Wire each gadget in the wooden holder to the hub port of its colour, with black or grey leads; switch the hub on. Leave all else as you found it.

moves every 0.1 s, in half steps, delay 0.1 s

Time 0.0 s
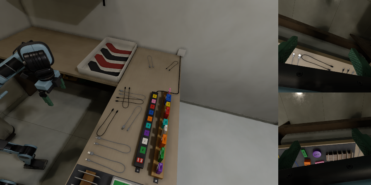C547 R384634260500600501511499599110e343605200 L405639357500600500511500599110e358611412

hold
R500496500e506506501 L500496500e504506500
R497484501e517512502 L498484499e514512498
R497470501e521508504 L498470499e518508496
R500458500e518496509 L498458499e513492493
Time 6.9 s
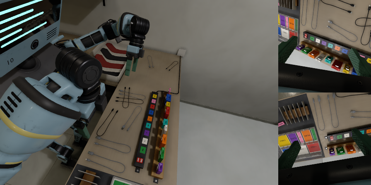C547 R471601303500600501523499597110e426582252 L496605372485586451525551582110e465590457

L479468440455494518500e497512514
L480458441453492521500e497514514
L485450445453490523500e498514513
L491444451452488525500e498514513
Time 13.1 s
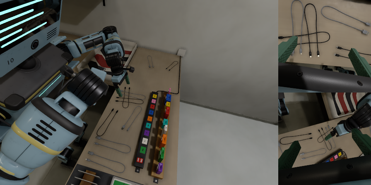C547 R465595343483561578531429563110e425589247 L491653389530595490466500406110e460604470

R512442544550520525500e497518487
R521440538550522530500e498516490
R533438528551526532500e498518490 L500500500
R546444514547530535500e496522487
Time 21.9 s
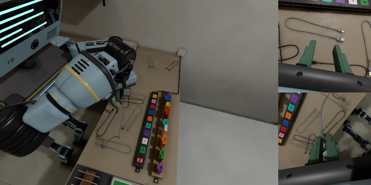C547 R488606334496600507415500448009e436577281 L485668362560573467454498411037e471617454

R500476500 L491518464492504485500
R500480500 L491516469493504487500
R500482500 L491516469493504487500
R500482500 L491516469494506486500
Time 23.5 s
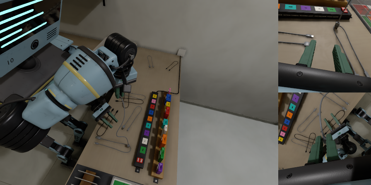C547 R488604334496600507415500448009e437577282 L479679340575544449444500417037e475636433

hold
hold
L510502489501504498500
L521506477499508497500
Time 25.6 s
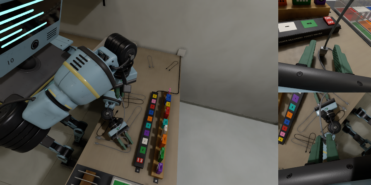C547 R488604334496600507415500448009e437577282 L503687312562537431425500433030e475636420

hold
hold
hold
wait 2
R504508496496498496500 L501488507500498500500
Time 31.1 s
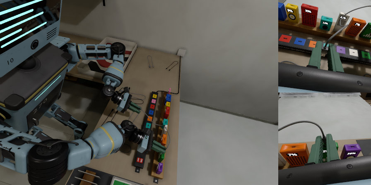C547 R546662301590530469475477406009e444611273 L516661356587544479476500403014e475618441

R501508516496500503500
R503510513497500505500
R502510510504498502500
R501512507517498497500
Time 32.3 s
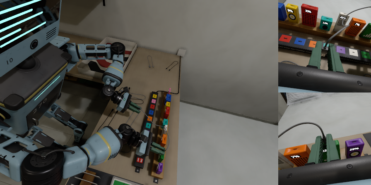C547 R545664299591533476474500403010e442613267 L515661356587544479476500403014e475618441

R498532504505498516500
R498530504504498513500
R498530504502498505500
R496530503497500492500
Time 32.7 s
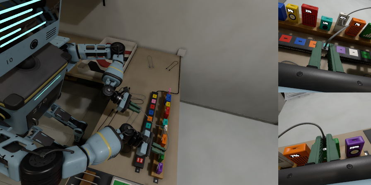C547 R546664299590536477475500403009e442612267 L515661356587544479476500403014e475618441

R496530504496500482500
R496528504495498479500
R498528504496498485500
hold
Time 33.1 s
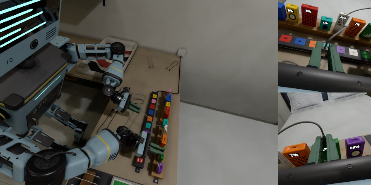C547 R545665299595518475475500403010e442619267 L515661356587544479476500403014e475618441

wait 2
R501522503502498505500
R501516503502500505517
R500510500501500503500
R501504498500500500500
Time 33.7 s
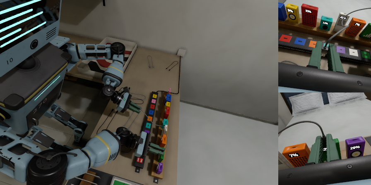C547 R545665299595517475474500403022e442619267 L516661356587544479476500403014e475618441

R496500498
R493498501
R482494504
R470488507
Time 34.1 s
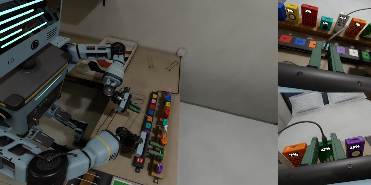C547 R544665299595517475474500403026e442618266 L516661356587544479476500403014e475618441

R453484505e489476477
R438480503e486470470
R426478496e480474461
R414480488501500503500e472474453 L499502497
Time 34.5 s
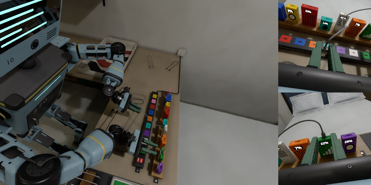C547 R532661300595517475474500403026e438612259 L516662356587544478476500403014e475618441

R410480479502500510500e462464443 L497502492
R410484470504498520500e453456438 L496506485
R412490460506498532500 L495512475
R412496453509498545500 L493516465
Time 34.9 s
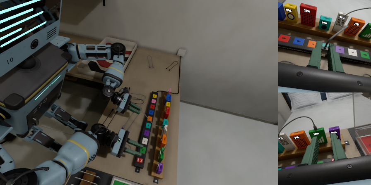C547 R513657295593528476476499403026e428603246 L515663353587544479476500403014e476619438

R410496452510496547500 L493514461
R408496452511496550500 L493516461
R408496452511496550500e410466443 L491518455
R407496453511496550500e407482444 L489520445
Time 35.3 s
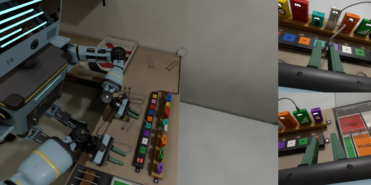C547 R493656284578560482479498402026e410594232 L514666345587544479476500403014e477622428

R405494452512496551500e409500450 L487526433
R407492453513496549500e414508457 L485530423
R411492455512494548500e427512468 L484532420
R417492460509494545500e440524472 L484530425
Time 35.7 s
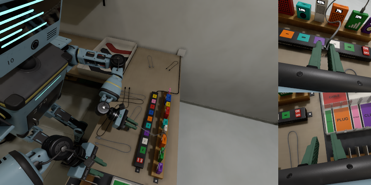C547 R473654274552585490483499402026e392595222 L511672329587544479476500403014e476628411

R435494469507496535500 L488522443
R459496479504498522500 L493514465
R482496491 L497506483
R495500497500500504500
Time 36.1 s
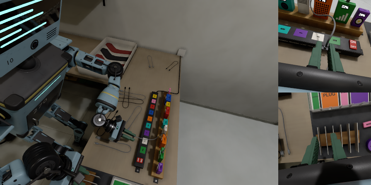C547 R460653268532595495486500401026e385598219 L509676318587544479476500403014e474631402

hold
hold
hold
hold
L510502489503500499500
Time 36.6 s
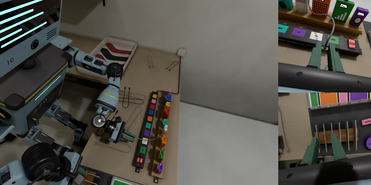C547 R460653268531595495486500401026e385598219 L509676318587544479476500403014e474631402

L522502478508500497500
L538504465515500496500
L547506459518502496500
L544508466514502498500
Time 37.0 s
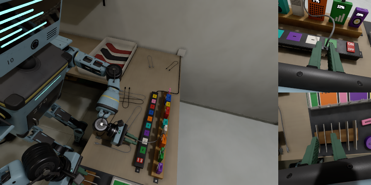C547 R460653268531595495486500401026e385598219 L515677313588544482476509403014e472631394

L534510477507502499500
L521510488503500499500
L513508496
L510508498e498496495
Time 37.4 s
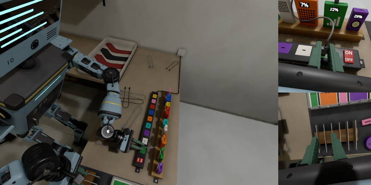C547 R460653268531595495486500401026e385598219 L522679308588544484476514404014e470632390

L508508497
L507506499
L505508498
L507506499
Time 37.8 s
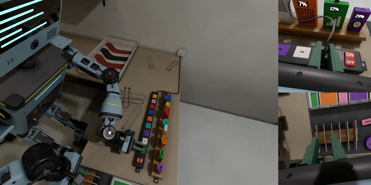C547 R460653268531595495486500401026e385598219 L524680308588544484476514404014e470631389

L507506499
L510508498
L511506496
R503500499 L507504495499502497500
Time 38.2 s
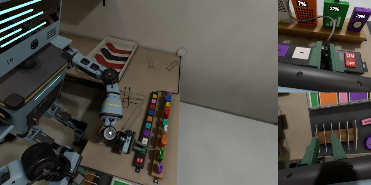C547 R460653268531595495486500401026e385598219 L524681307588544484476514404014e470632388

L503504490498502495500
L499504488497502492500
L495504488495502493500
L496506496489500499500
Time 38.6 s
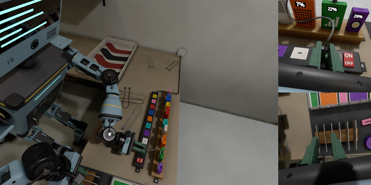C547 R460653268531595495486500401026e385598219 L524681306590540483476514404014e469633387

L496504498483502503500
L496506500479502505500
L497506501481502506500
L496508500488502505500
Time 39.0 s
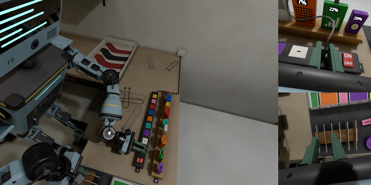C547 R460653268531595495486500401026e385597219 L524681307589539479476502403014e470634391

L496510500
L497512501499500506500
L497514501502500510500
L497518501504500515500
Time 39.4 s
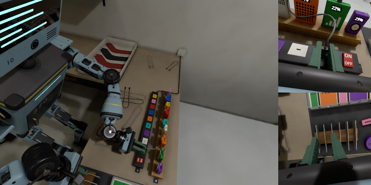C547 R460653268531595495486500401026e385597219 L524682307588541477475499403014e471635392

L497520501504500518500
L497520501504500513500
hold
L497518501500500496500
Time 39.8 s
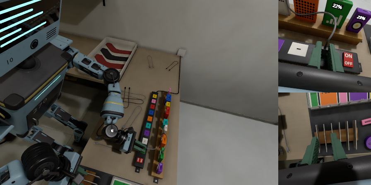C547 R460653268531595495486500401026e385597219 L524682307586546478475499403014e471634392

L495516502496500482500
L495512502494500477500
L496510500494500477500
L496510500496500487500
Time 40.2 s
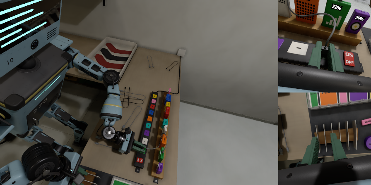C547 R460653268531595495486500401026e385598219 L524683307592532476475499403014e469638391

hold
hold
L497508501
L497506501500500500517
L498504499
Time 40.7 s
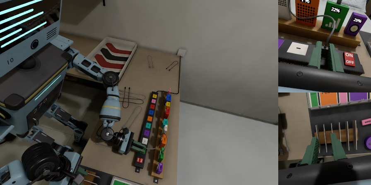C547 R460653268531595495486500401026e385598219 L524683307593528476476499403015e469639391

L500496500
L492492503
L482492504
L469486509
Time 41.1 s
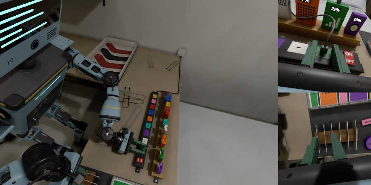C547 R460653268531595495486500401026e385597219 L522683308593528476476499403031e470638392

L458476512
L448462514e512474513
L445454515501496503491
R501500503 L457456514503488513500
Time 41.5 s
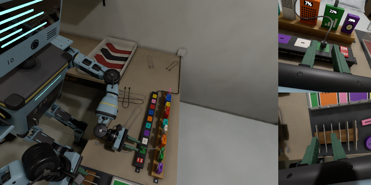C547 R460653268531595495486500401026e385598219 L512676310593528476476499403031e472634395

R502500505 L466464514504480524500
R503500508 L475476514504472536500
R502500510 L482488513505466543500
R502500510 L485492512503462548500
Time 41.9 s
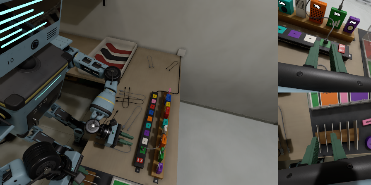C547 R461653269531595495486500401026e387597220 L506669314588548492493498400022e471631391

R504502511 L483492512500460549500
R504502511 L481492511495460549500
R504500511 L482492509492460547500e488490474
R503500513 L482490509488462546500e496472482
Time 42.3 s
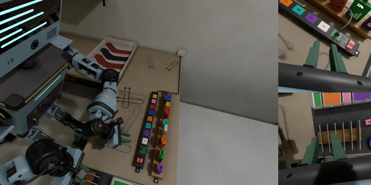C547 R461653271531595495486500401026e389596221 L502668316563577514523499403022e468630384

R503500513 L479488505485462544500e500458491
R502500510 L480488504480462544500e505456498
R502500510 L481486502477462542500e509462509
R504500511 L482484500473462540500e511486514
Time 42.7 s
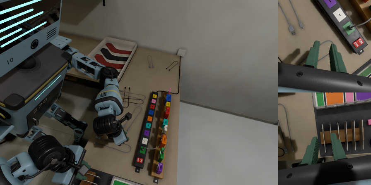C547 R462653274531595495486500401026e391595222 L498665317529594516550499413022e469621384

R504500511 L481484497471460539500e510504525
R504502511 L481486497470462537500
R504500511 L484484496467462535500
R502500510 L485484495464464531500
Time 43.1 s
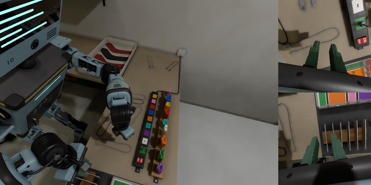C547 R463653276531595495486500401026e393595223 L493661316498600497573499432022e472624390

R502500510 L487484494465466525500
R503500508 L491486496473474518500
R502500505 L495490497483482512500
L497496496492492507500
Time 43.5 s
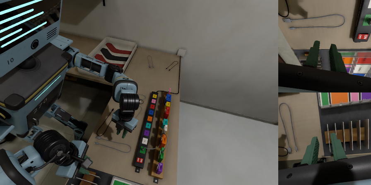C547 R463653278531595495486500401026e395594224 L491658315485595473587499451022e474631399

hold
hold
hold
hold
B500504500
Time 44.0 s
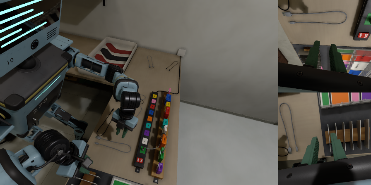C547 R463653278531595495486500401026e395594224 L491657315484594470588500453022e474631399

B500511499
B501519499
B501525499
B502530499
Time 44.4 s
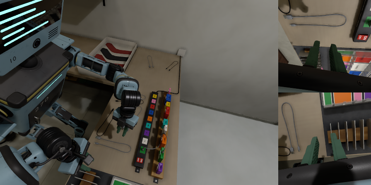C547 R464653283531595495486500401026e396594230 L492657320484594470588500452022e476631406

B502531499
B501530499
B501526499
B501521499
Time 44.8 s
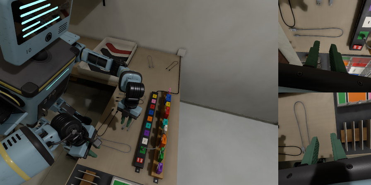C547 R468653296531595495485500401026e400594243 L496657333484594470588500452022e479631418

B501514499
L499500497 B501507499
hold
hold
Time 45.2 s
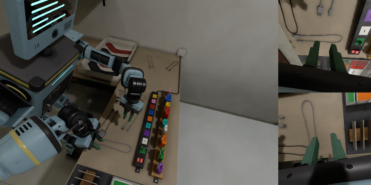C547 R470653301531595495485500401026e401594247 L498657338483594470588500452022e481631422

hold
hold
hold
L500510500
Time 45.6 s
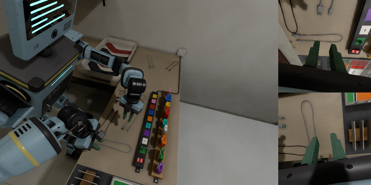C547 R469653301531595495485500401026e401594247 L498657337483594470588500452022e481631421

L500524500
L501546503
L501562503
L501570503
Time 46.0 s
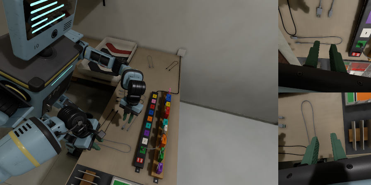C547 R469653301531595495485500401026e401594247 L498664338483594470588500452022e480636423

L501566503500498500500
L502550501
L500532500
L500516500
